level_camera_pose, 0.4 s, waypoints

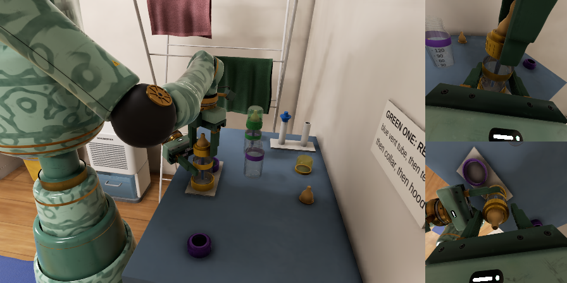R -20 370 639, -2 100 0, 78 1 -63, 63. L -20 433 638, 69 22 -69, -71 0 -70, 55. Base. Camera 502, 1 48 88, 100 -2 0
R495592410498600500578501437063 L495608410569522431429500430055 B500500500

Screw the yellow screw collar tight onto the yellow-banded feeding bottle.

R495593410499600500578501438047 L495608410569522431429500430044
